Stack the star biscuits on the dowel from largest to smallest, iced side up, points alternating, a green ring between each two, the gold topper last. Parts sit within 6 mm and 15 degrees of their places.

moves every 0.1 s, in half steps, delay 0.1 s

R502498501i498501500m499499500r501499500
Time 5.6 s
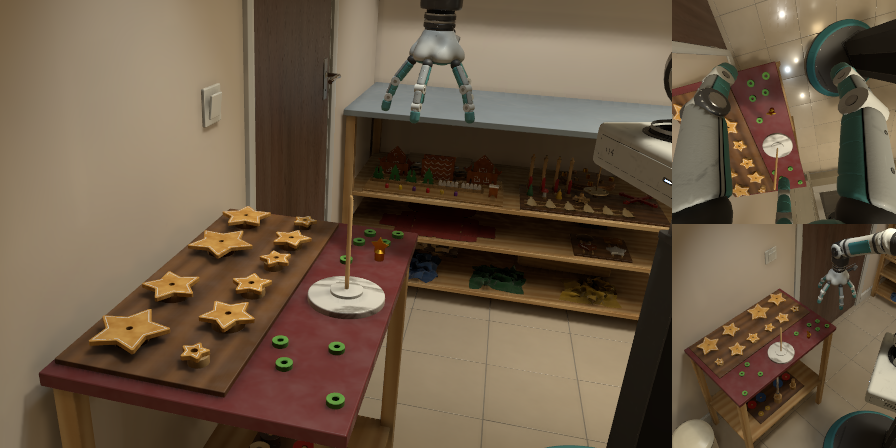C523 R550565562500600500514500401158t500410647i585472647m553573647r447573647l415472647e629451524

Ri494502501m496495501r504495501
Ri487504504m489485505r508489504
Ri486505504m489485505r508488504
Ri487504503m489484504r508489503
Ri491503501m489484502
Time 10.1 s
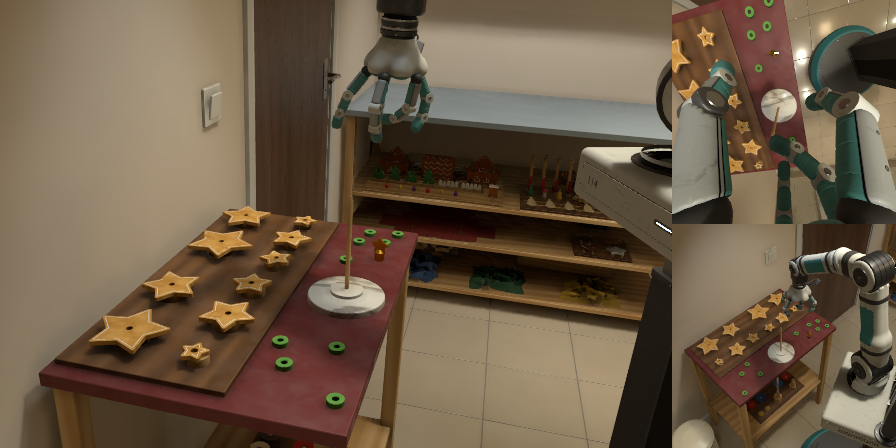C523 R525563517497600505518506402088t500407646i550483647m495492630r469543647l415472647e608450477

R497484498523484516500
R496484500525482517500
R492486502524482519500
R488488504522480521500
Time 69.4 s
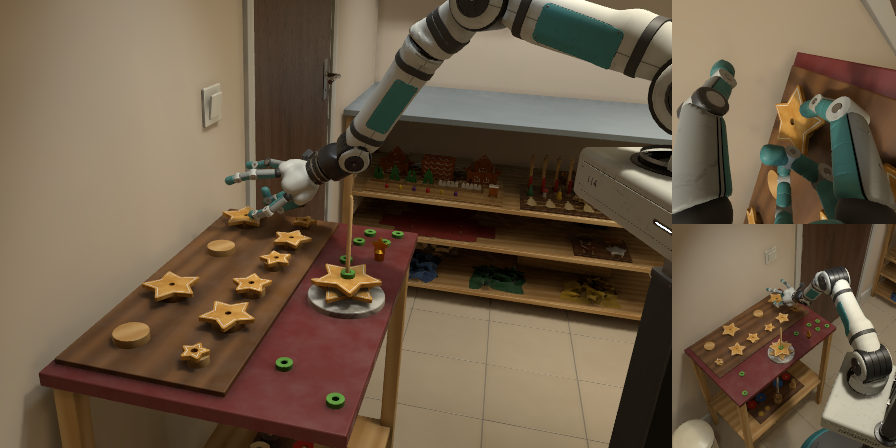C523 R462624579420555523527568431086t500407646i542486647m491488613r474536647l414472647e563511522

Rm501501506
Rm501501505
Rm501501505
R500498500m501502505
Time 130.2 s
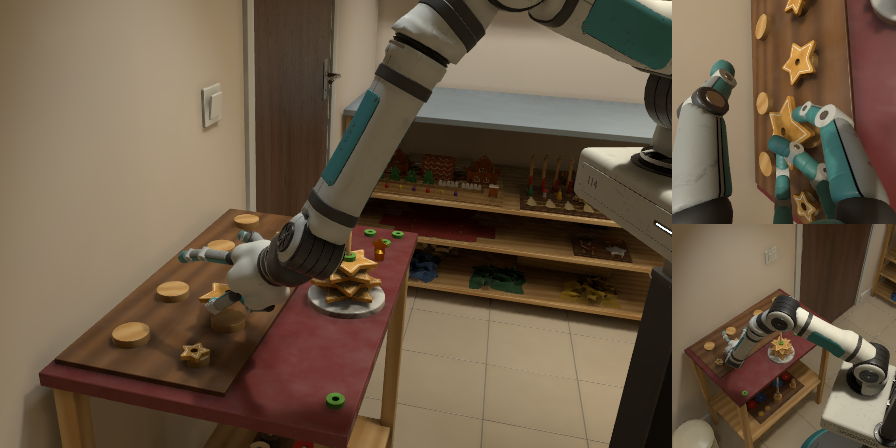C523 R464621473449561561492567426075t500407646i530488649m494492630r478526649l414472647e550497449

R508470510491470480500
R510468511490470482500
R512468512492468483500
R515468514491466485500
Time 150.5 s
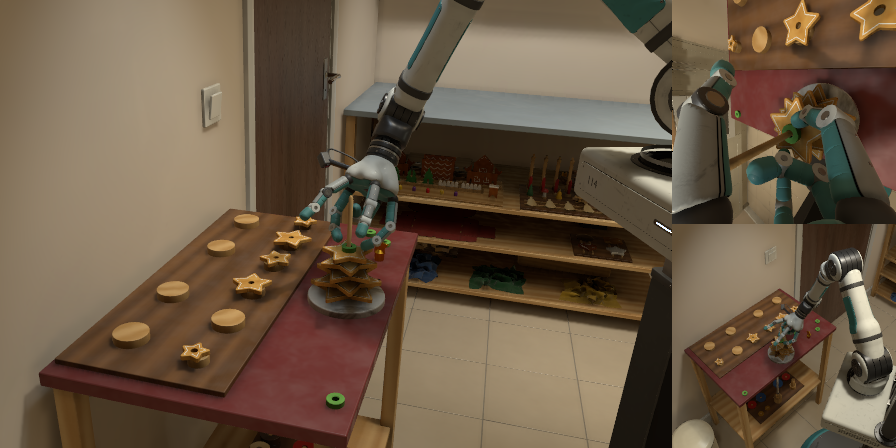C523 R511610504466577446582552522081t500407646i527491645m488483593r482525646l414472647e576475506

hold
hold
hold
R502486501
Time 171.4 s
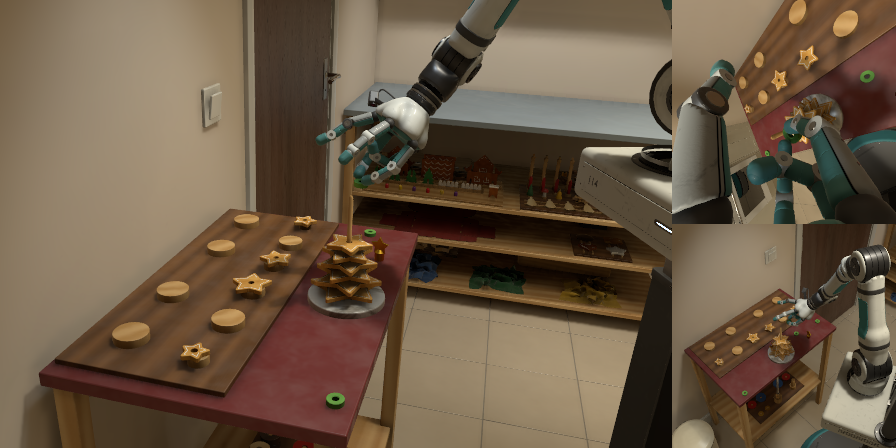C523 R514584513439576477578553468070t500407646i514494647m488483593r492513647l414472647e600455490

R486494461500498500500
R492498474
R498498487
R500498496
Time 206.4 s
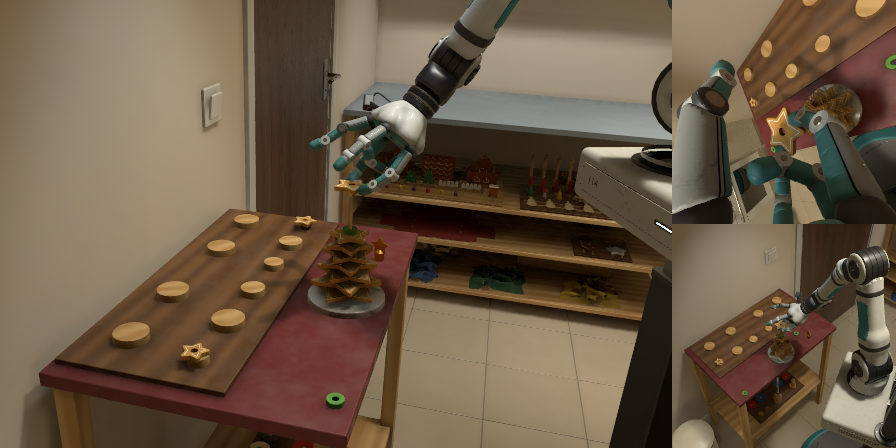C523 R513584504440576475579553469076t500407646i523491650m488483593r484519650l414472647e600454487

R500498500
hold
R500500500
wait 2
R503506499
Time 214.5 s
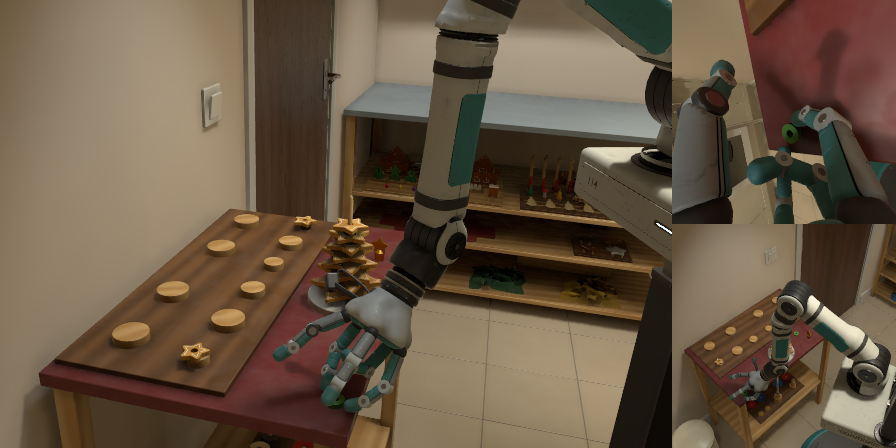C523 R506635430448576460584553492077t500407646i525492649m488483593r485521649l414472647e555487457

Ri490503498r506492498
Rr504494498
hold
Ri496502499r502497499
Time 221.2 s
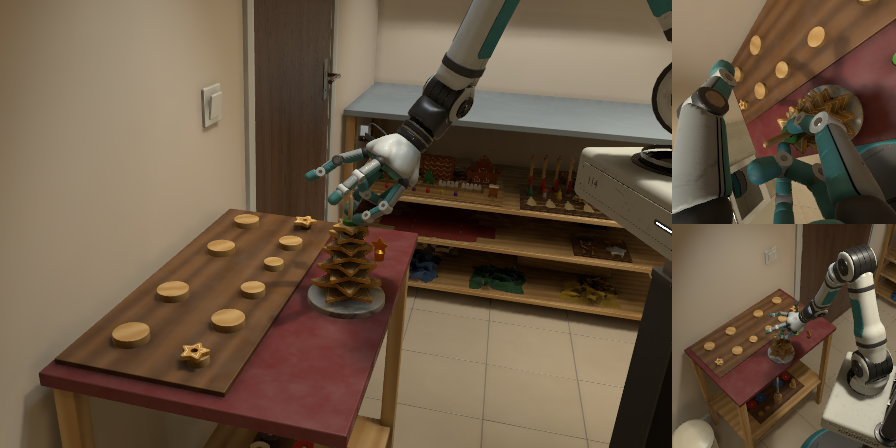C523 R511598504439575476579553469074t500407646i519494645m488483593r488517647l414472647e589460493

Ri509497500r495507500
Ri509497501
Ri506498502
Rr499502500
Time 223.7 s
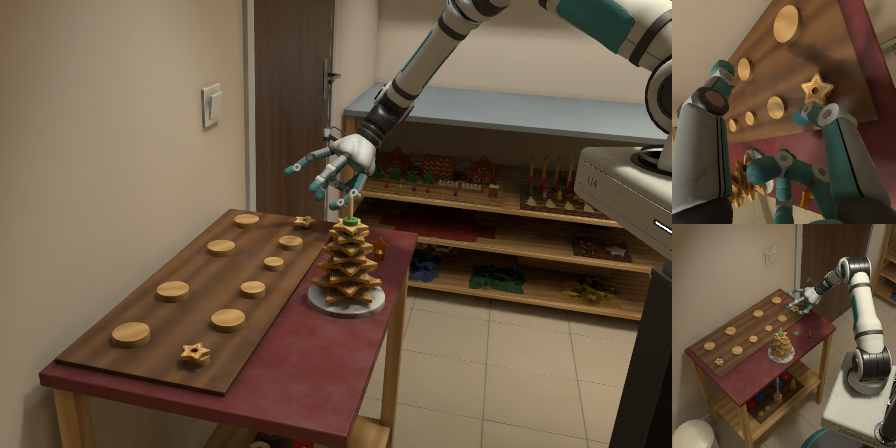C523 R497618572444575465583553482080t500407646i529490646m488483593r482525647l414472647e578503533

R483532551502498501500
R488522535
R494514522502500501500
R496504510
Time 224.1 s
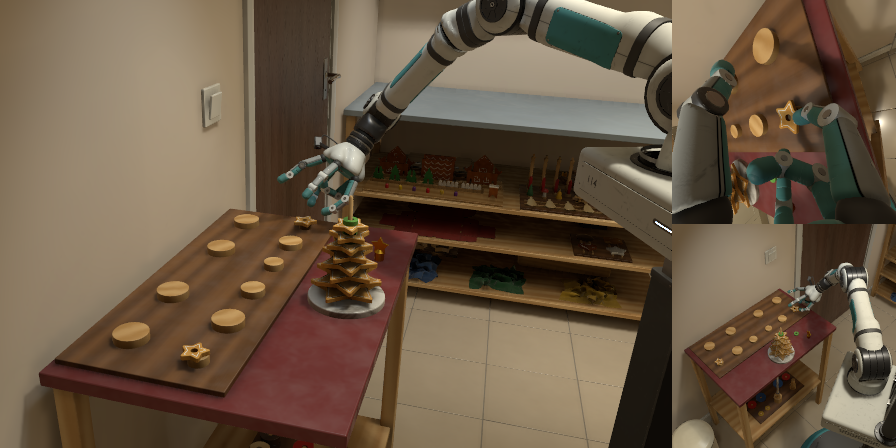C523 R494624580445575464583553483080t500407646i529490646m488483593r482525647l414472647e577515537

hold
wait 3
R503498499
R501498498
R492504490
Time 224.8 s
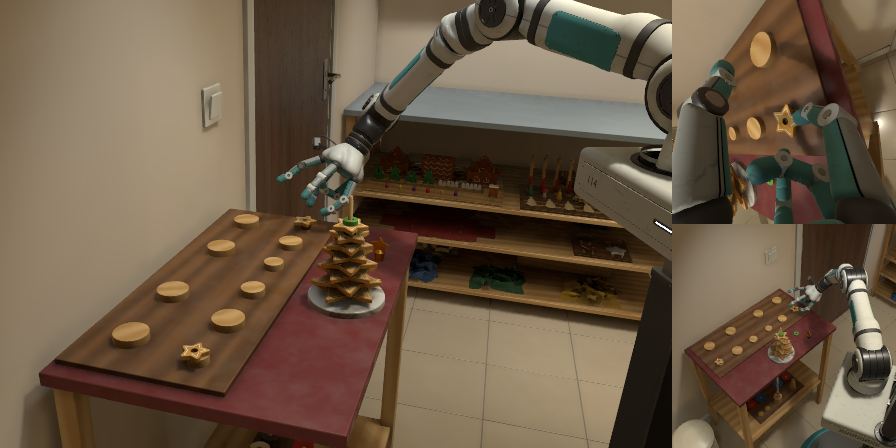C523 R493624581445575465583553483080t500407646i529490646m488483593r482525647l414472647e577516537

R482512484
R482520484
R487524490
R493520496
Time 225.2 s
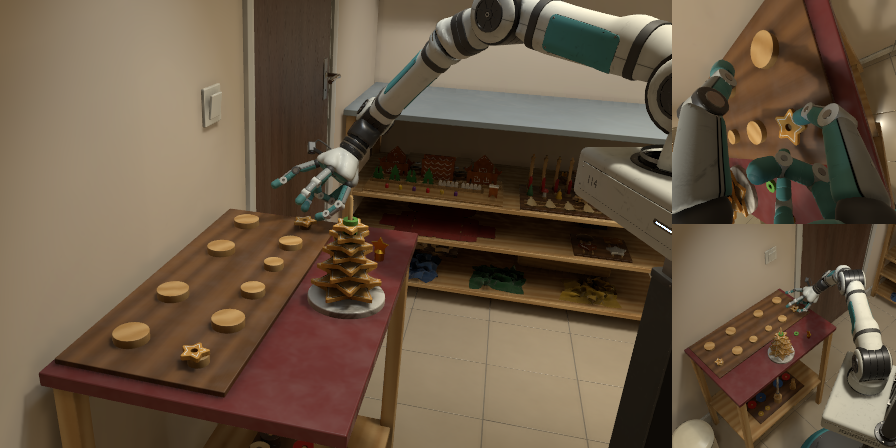C523 R490627578445576464583553483080t500407646i529490646m488483593r482525647l414472647e575518536

R499514497
R503506499
hold
hold
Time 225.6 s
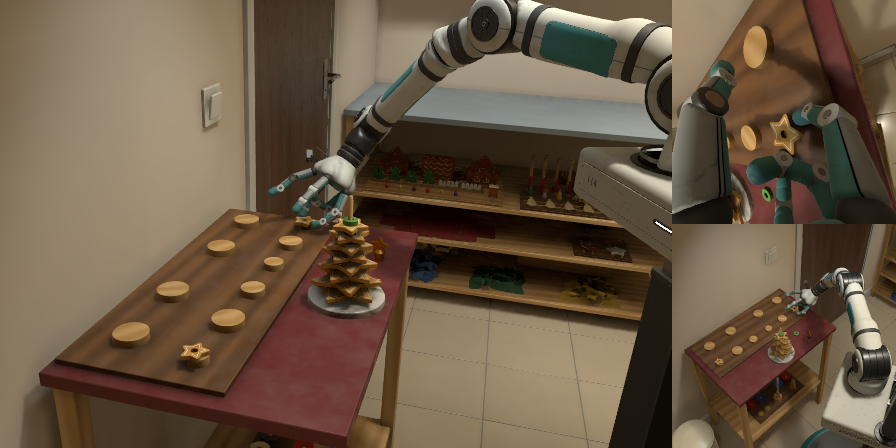C523 R489631578445575465583553483080t500407646i529490646m488483593r482525647l414472647e574522537

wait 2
R502496497
hold
R502496497
hold
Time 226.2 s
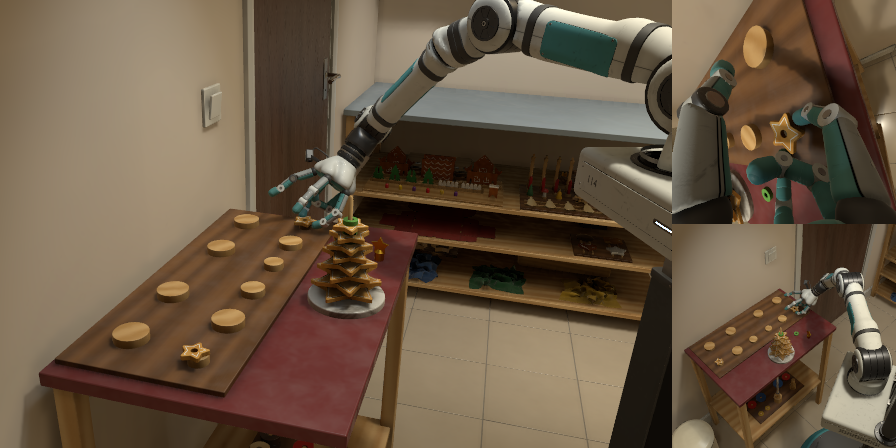C523 R489631578445575465583553483080t500407646i529490646m488483593r482525647l414472647e574521536

hold
Ri492503501r505494501
Ri493503501
Ri493503501r505494501
Ri493502500r505493500
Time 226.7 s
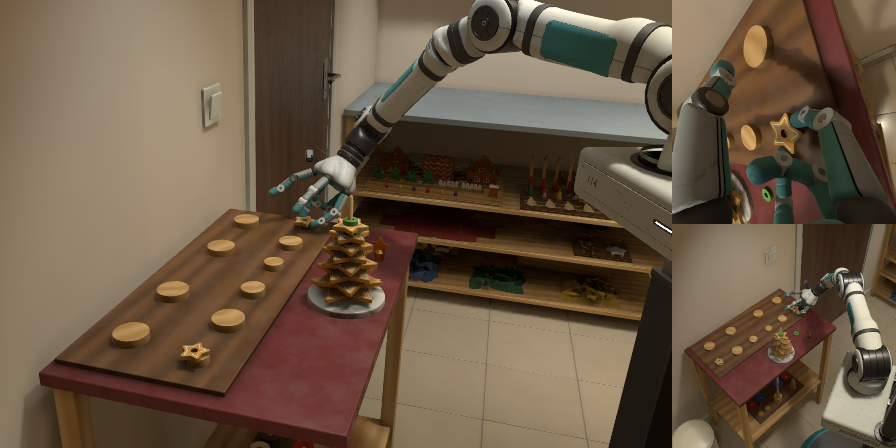C523 R489631578445575465583553483076t500407646i524492648m488483593r486520648l414472647e574521536

Ri492502500r505493499
Rr505493500
Ri493503500r506493499
Ri491506498r507493498
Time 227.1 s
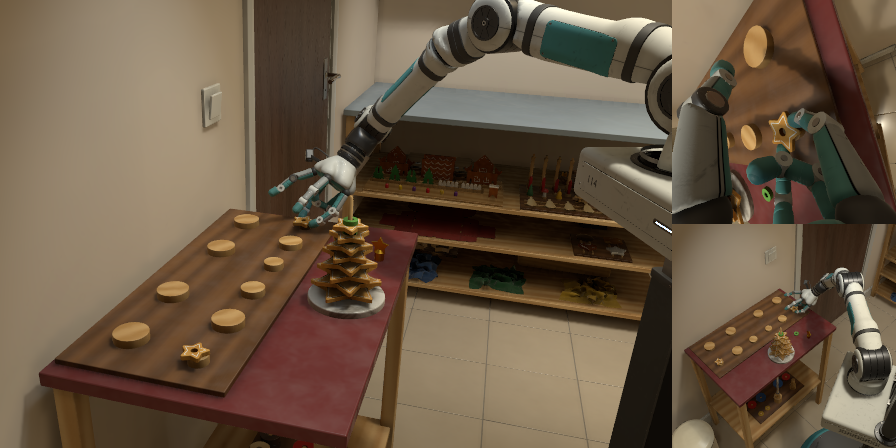C523 R489631578445575465583553483075t500407646i521491650m488483593r486517650l414472647e574521536

hold
hold
R501490498r508494496
R502478497
R503466495
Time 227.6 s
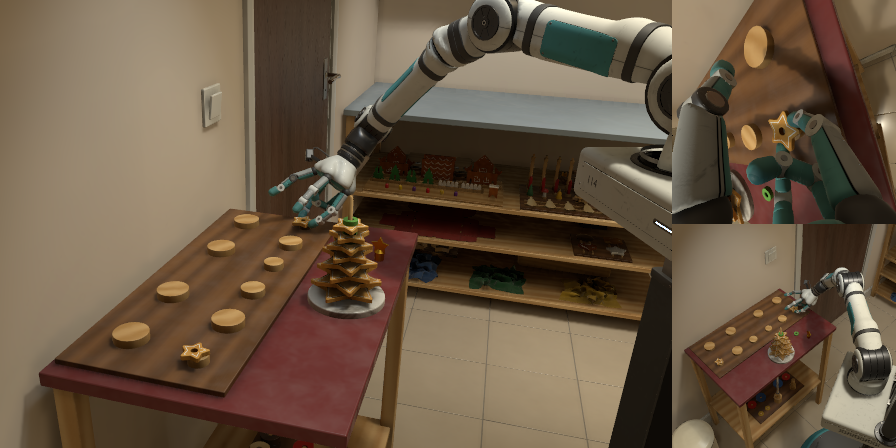C523 R489630578445575465583553483074t500407646i521491651m488483593r486517651l414472647e574521536

R504460493
R503472495
hold
hold
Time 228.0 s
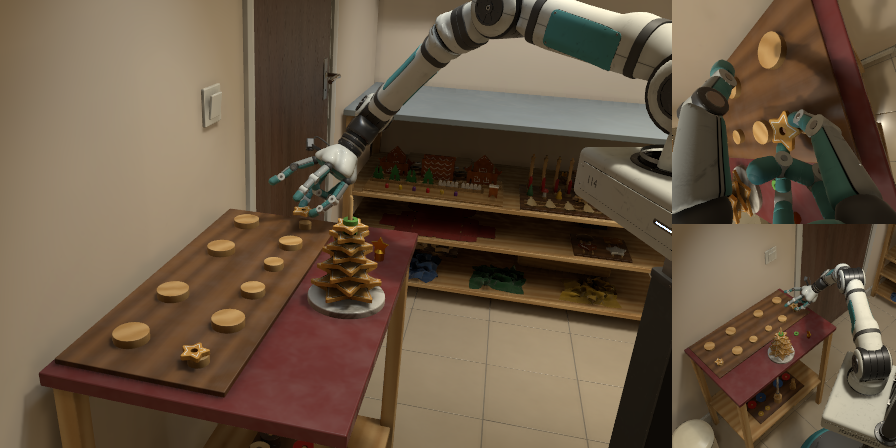C523 R490624577445575465583553483074t500407646i522492652m488483593r486517651l414472647e575515535

hold
R502482497500494500500
R505468491500490500500
R509456482500486500500
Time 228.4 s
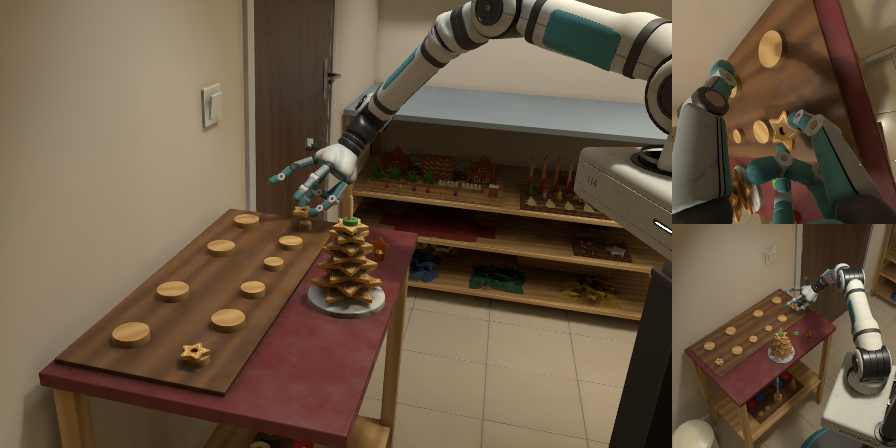C523 R490623577445575464583553484074t500407646i522492652m488483593r486517651l414472647e575515535

R512450470500484500500
R516440451500484500500
R521438435500484500500
R525438421500484500500
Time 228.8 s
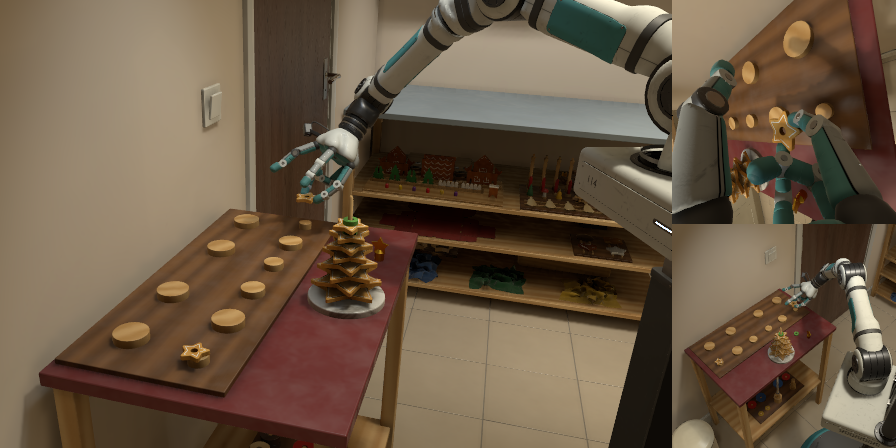C523 R492613570449576458585553494074t500407646i522492652m488483593r486517651l414472647e576505532

R529438414500486500500
R529440410498486499500
R530444408498486499500
R530448406498486499500
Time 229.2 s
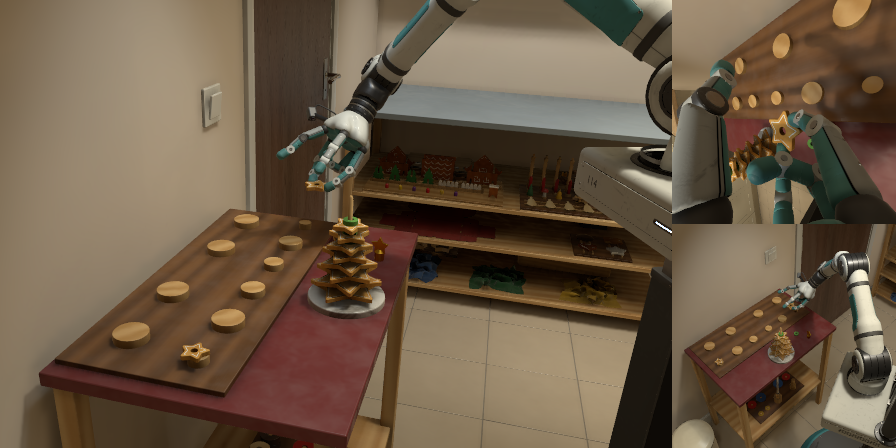C523 R497600553454576454585553503074t500407646i522492652m488483593r486517651l414472647e578487523

R531448404500486500500
R531452404500486500500
R530456401498486499500
R529464403498484499500
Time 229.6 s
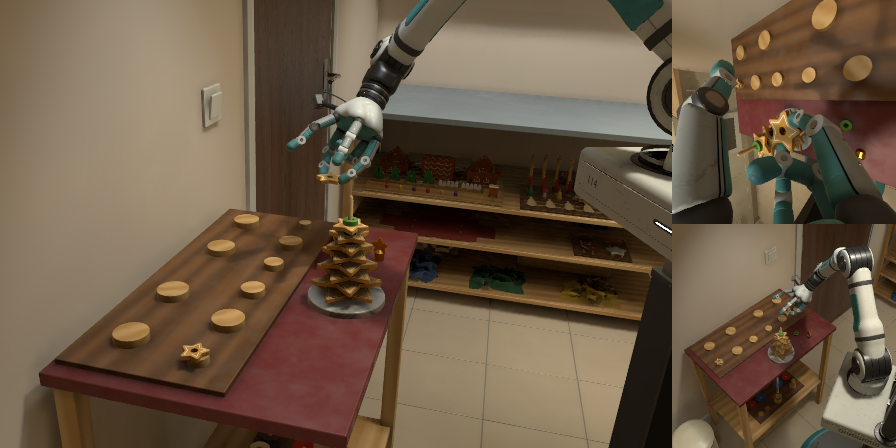C523 R504589532459576450584553511074t500407646i522492652m488483593r486517651l414472647e583473511

R530472406498484499500
R527484418498486499500
R522492434500490500500
R517498454499494502500
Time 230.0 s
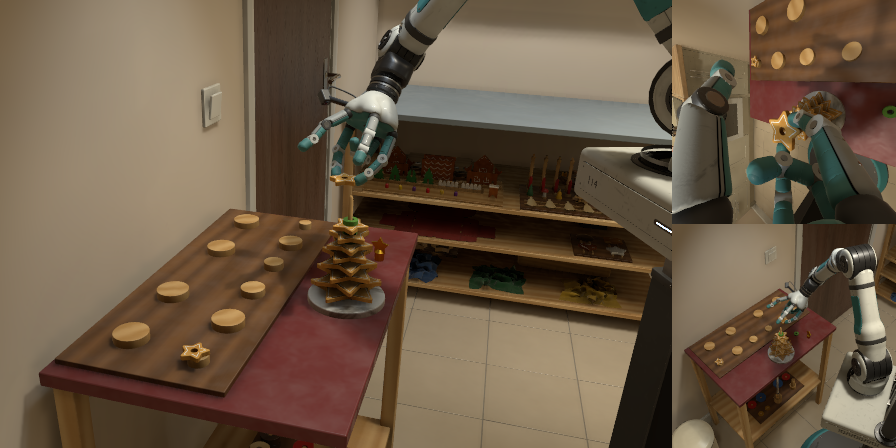C523 R510584511465576445582553521074t500407646i522492652m488483593r486517651l414472647e588463499

R512500470497496501500
R507500485
hold
hold
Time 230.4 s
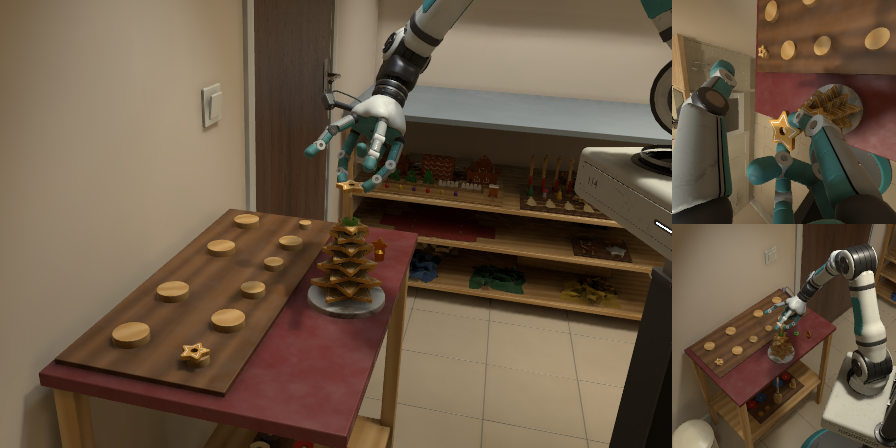C523 R512584505466575444582553522074t500407646i522492652m488483593r486517651l414472647e589462498

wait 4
R502500501
hold
hold
hold
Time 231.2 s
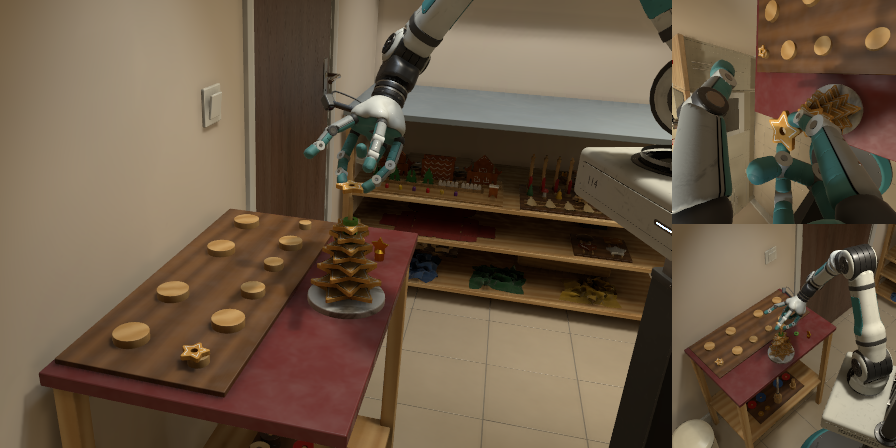C523 R512584505466575443582553522074t500407646i522492652m488483593r486517651l414472647e588463498

R503506499500502500500
R504516500500504500500
R503518499
R502512501502502501500
R503510499
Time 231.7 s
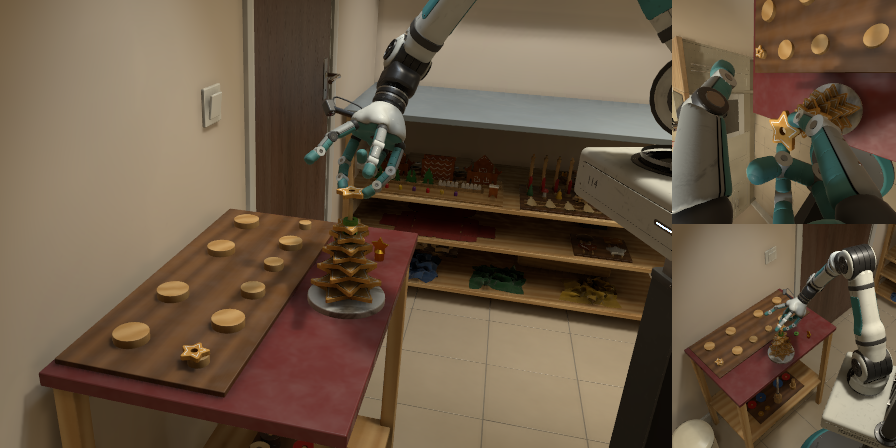C523 R512587505465575444582553520074t500407646i522492652m488483593r486517651l414472647e587464499

R503512499
R503520499
R503526499
R501528498
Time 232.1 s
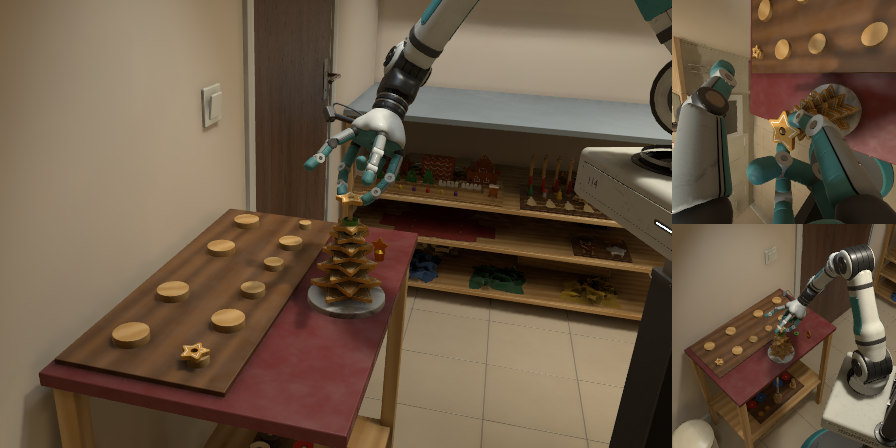C523 R512590506465576445582553521074t500407646i522492652m488483593r486517651l414472647e586465500

R501528498
R503524499
R502516501
R502506501
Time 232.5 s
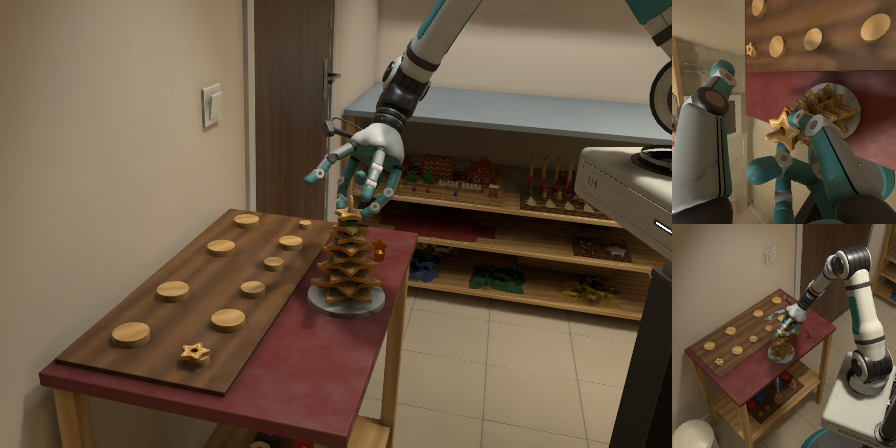C523 R512597505465575444582553521074t500407646i522492652m488483593r486517651l414472647e583468503

hold
hold
Ri506498499r496507500
Ri508498500
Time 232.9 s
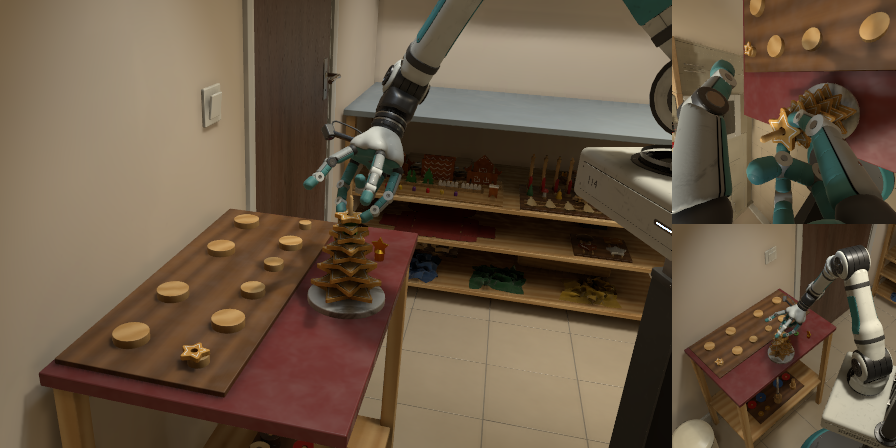C523 R512598506465576445582553521074t500407646i522492652m488483593r486517651l414472647e582469503

hold
Ri506499499r496506499
hold
Ri502500498r498503498
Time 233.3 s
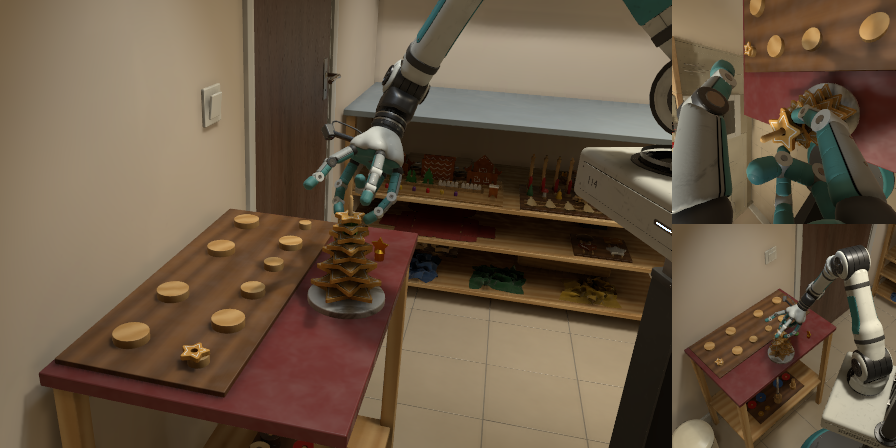C523 R512598506465576445582553521079t500407646i529490651m488483593r483523651l414472647e582469503

Ri500500498r500500498
Ri499501497r501499497
hold
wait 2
R503484499
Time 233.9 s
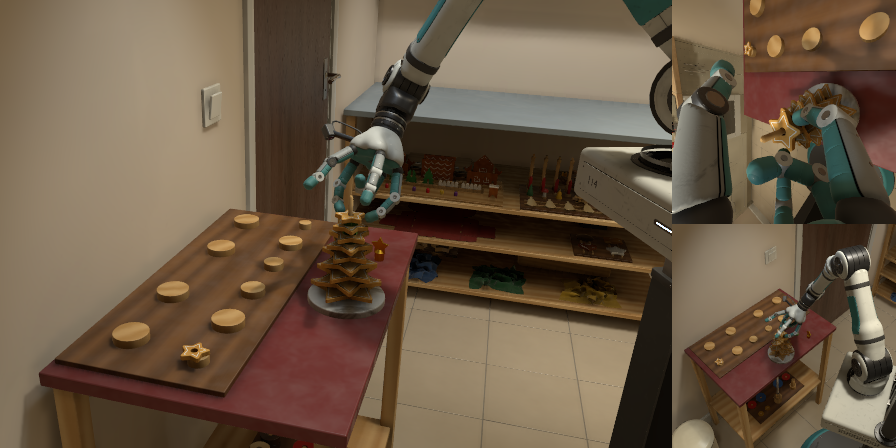C523 R512598506465576445582553521080t500407646i529491647m488483593r482524647l414472647e582469503

R503472502
R506464513500504500500
R509464527500508500500
R512472545500512500500
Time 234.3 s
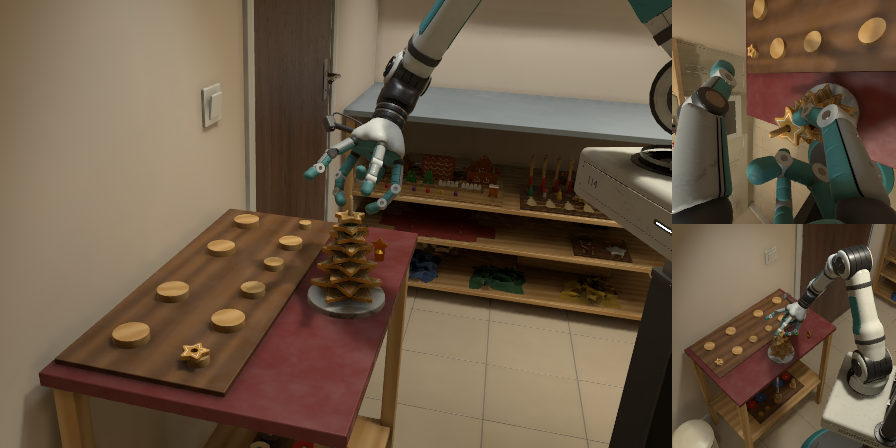C523 R512593507464576445582553520080t500407646i529491647m488483593r482524646l414472647e585466502

R515488560500514500500
R515510575500516500500
R516532578500518500500
R515554575500518500500
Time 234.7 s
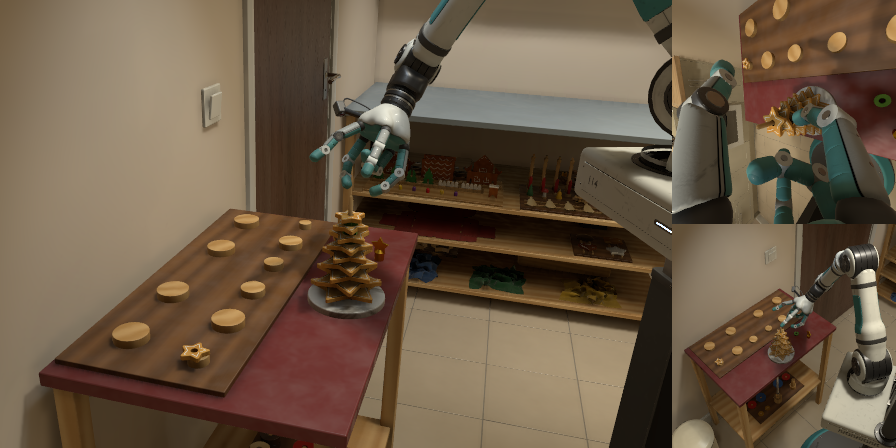C523 R515592522458576450584553510080t500407646i529491647m488483593r482524646l414472647e588468508

R514568569500518500500
R514580562500520500500
R511586556500520500500
R508586545502520501500
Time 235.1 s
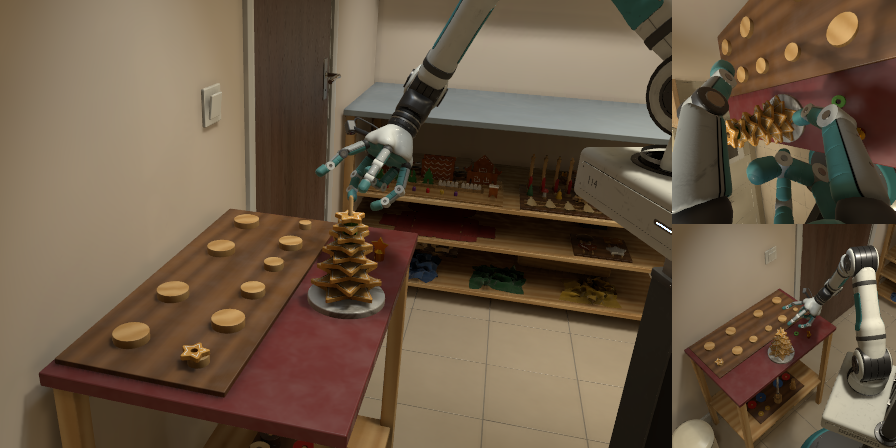C523 R517607537451575455585553497080t500407646i529491647m488483593r482524646l414472647e585479520

R506584536503522499500
R505572526503518499500
R505558519502512501500
R503540514502508501500
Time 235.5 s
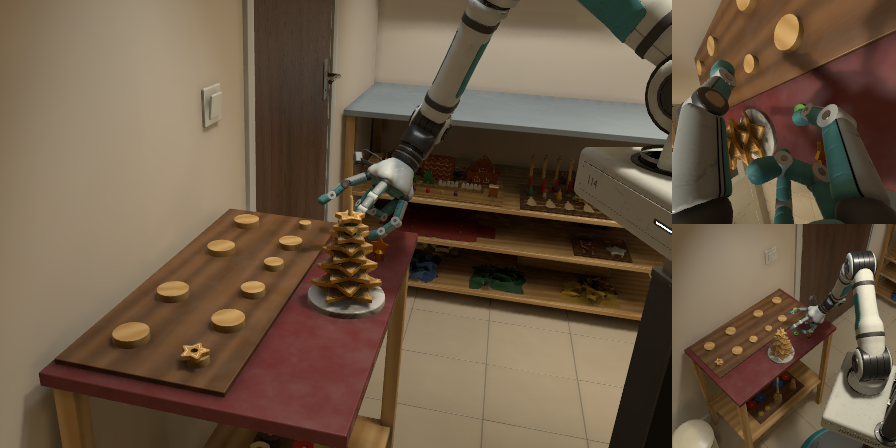C523 R518623544447575462584553487080t500407646i529491647m488483593r482524646l414472647e583488527

R502524508
R503510502
R503502499
R501498498
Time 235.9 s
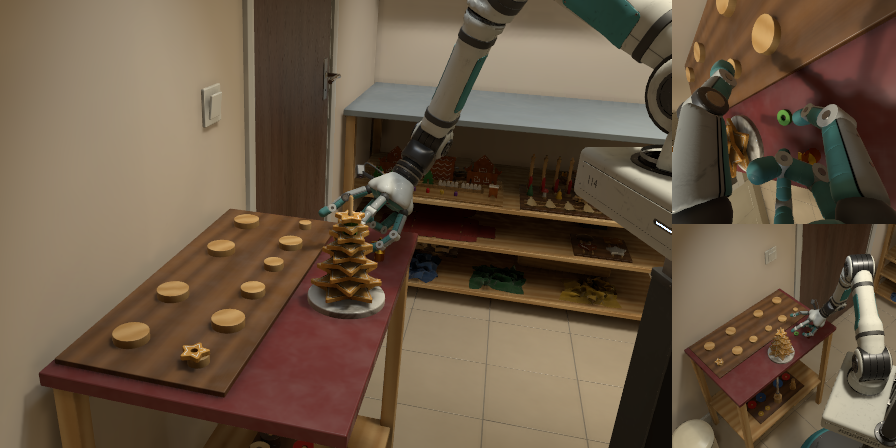C523 R518630547445575464583553484080t500407646i529491647m488483593r482524646l414472647e582493530

hold
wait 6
R488502488
R476508481
R473514479
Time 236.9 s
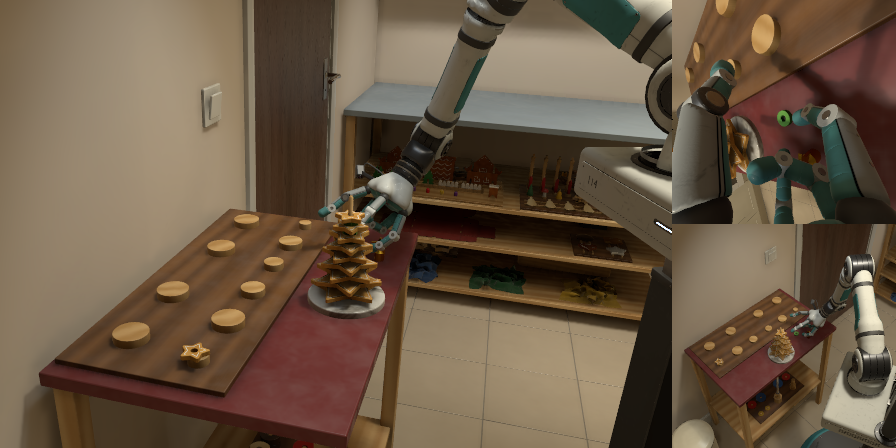C523 R516630545445575464583553484080t500407646i529491647m488483593r482524646l414472647e580494529

R477518484
R484516488
R494512491
R499506497
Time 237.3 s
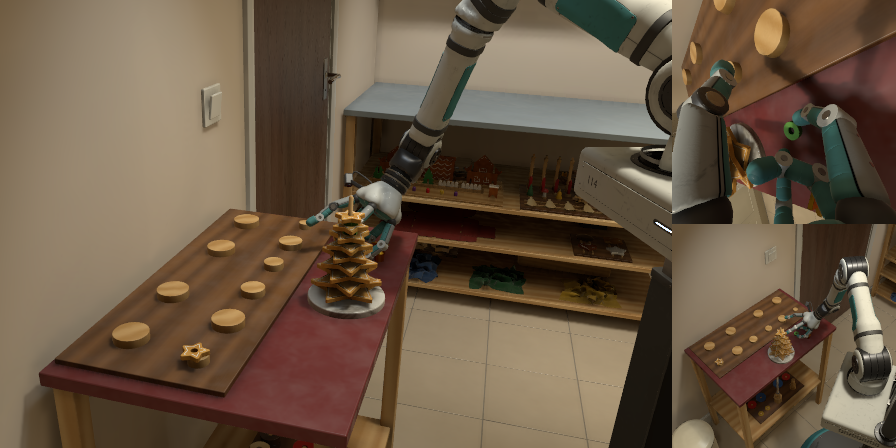C523 R512634542445576464583553484080t500407646i529491647m488483593r482524646l414472647e577496528

R501500498
hold
hold
Ri493502501r505494501
hold
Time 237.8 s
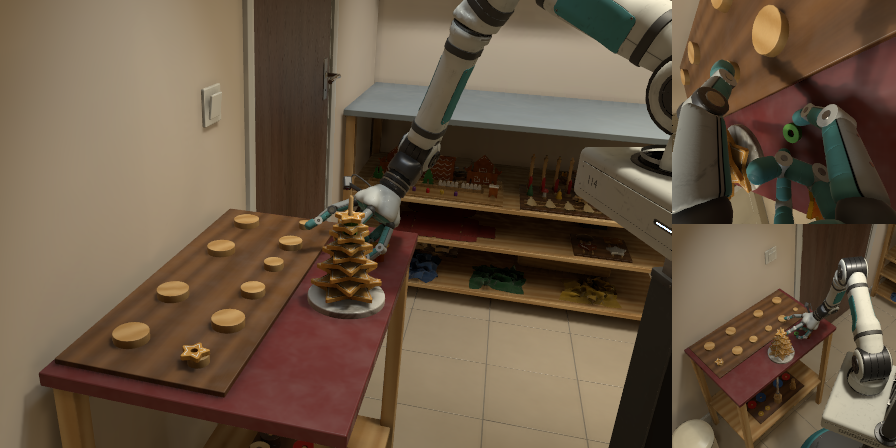C523 R511635542445576464583553484080t500407646i529491647m488483593r482524646l414472647e576497528

Ri493502501r505494501
Ri492502500r505494500
Ri491503499r505493499
Rr505493499
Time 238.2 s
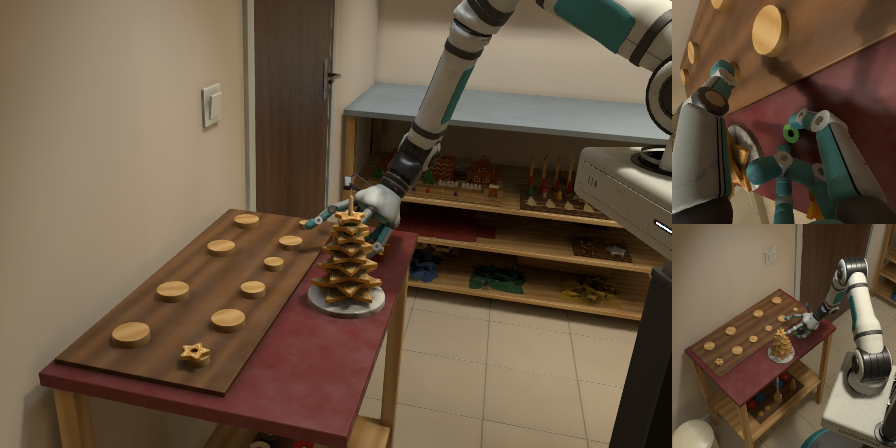C523 R511635542445576464583553484074t500407646i520493648m488483593r488517648l414472647e576497528

Ri495502499
hold
Ri497501499r501498499
Ri496502498r502498498
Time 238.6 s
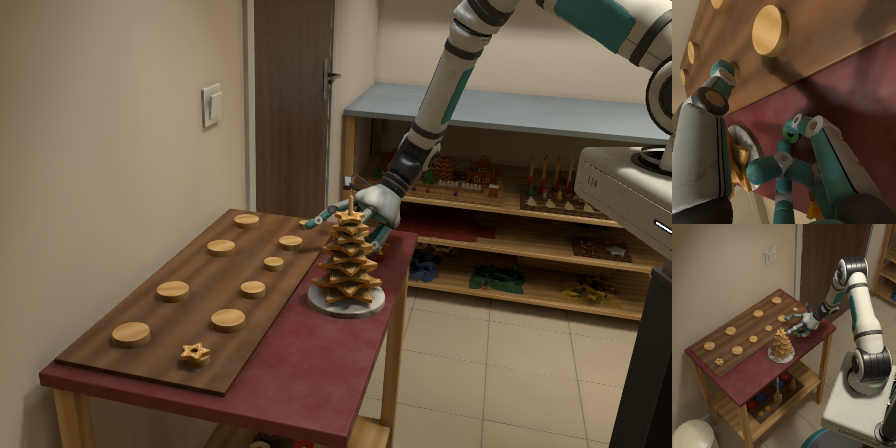C523 R511635542445576464583553484070t500407646i515495648m488483593r491512647l414472647e576497528

Ri494502497r502497497
Ri493503496r503496497
Rr504496496
R503490499i492504495r506495497
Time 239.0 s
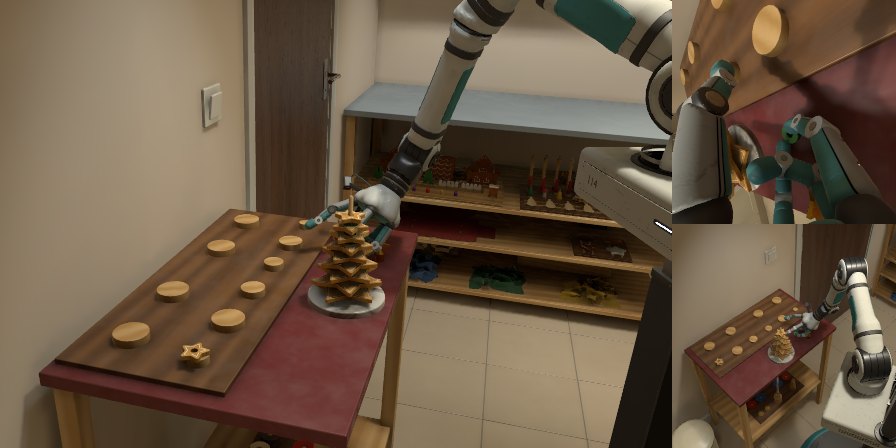C523 R511635542445576464583553484070t500407646i514495647m488483593r490512647l414472647e576497528

R501480498
R502466497
R502462492
R501472494
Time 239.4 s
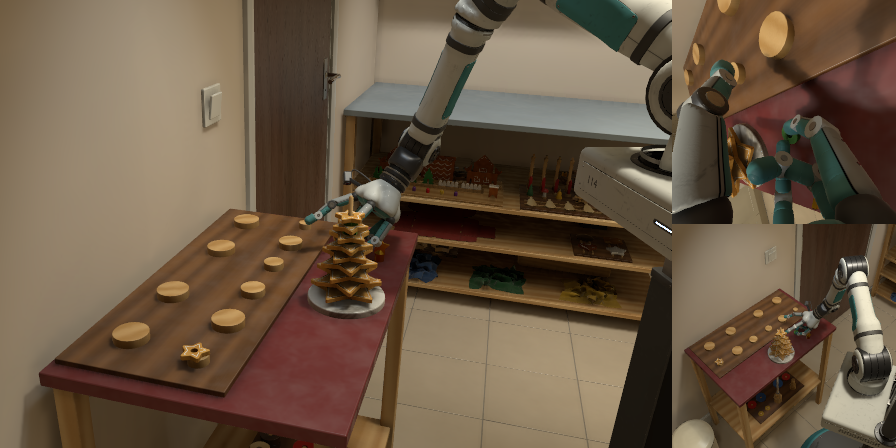C523 R511631542445576464583553484071t500407646i513495646m488483593r490512647l414472647e577494527

hold
hold
hold
hold
R502484497500498500500
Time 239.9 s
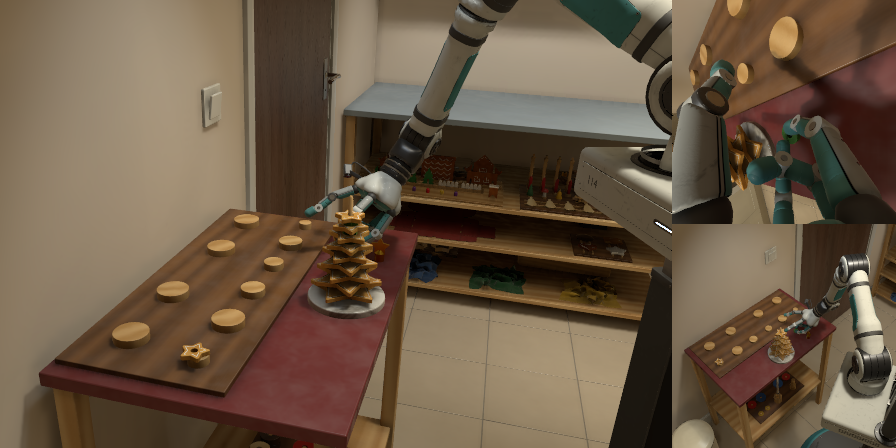C523 R511628541445576464583553484071t500407646i513495646m488483593r490512648l414472647e578491526

R502468497500494500500
R502452497500492500500
R501438494500490500500
R500424488500486500500
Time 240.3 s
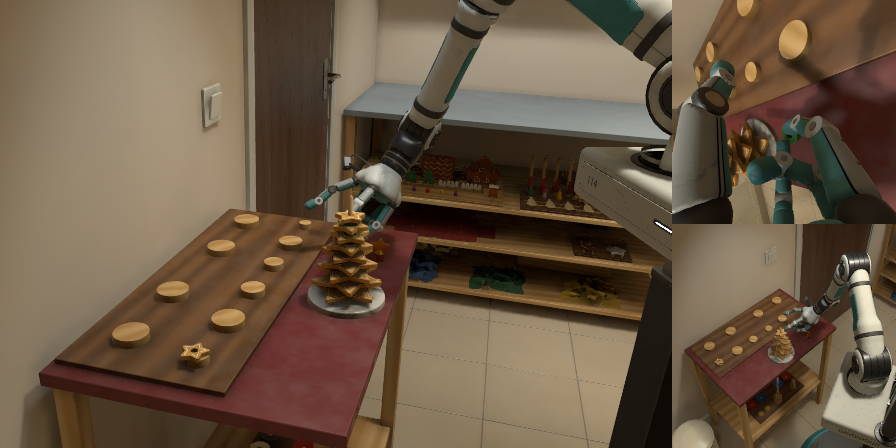C523 R511620541447576462584553488071t500407646i513495646m488483593r490512648l414472647e580485523

R499412478500484500500
R500408465500482500500
R501408449500482500500
R500412434498480499500
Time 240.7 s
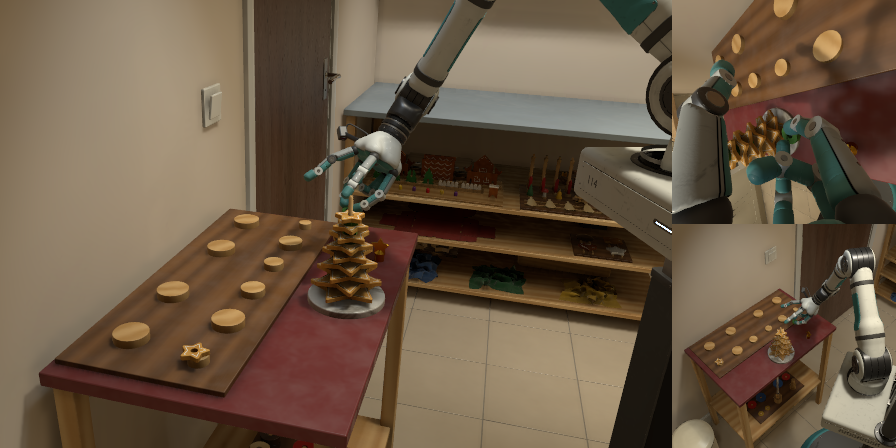C523 R511604536451576457585553497071t500407646i513495646m488483593r490512648l414472647e584477517

R500420423498478499500
R499434417499478502500
R498444415499478502500
R500462423498480499500
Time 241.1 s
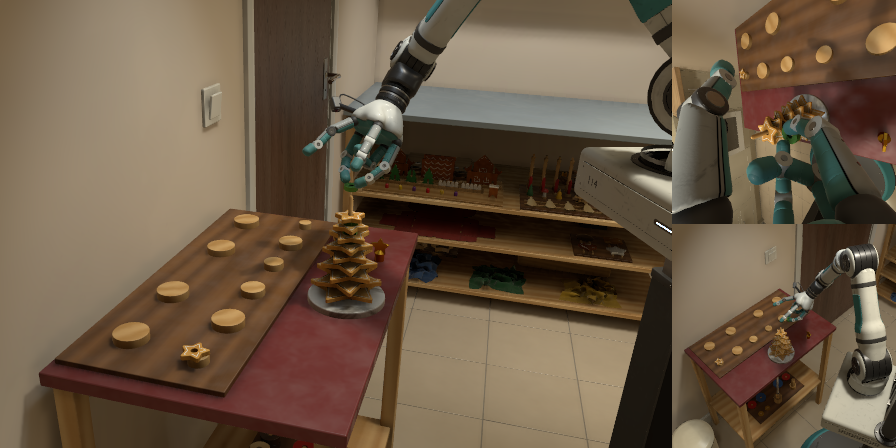C523 R511588521458576450584553510071t500407646i513495646m488483593r490512648l414472647e588466505

R501478433498484499500
R500490451497488501500
R499496467499492502500
R500498484
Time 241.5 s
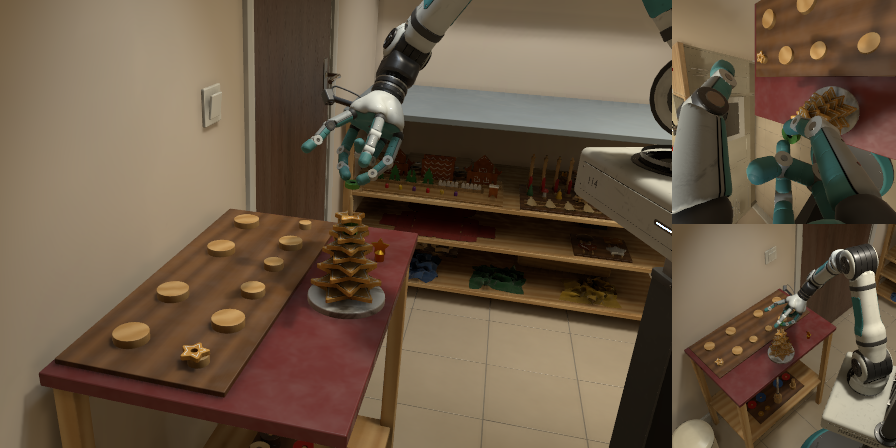C523 R511582505465575445582553520071t500407646i513495646m488483593r490512648l414472647e589462497

hold
hold
hold
hold
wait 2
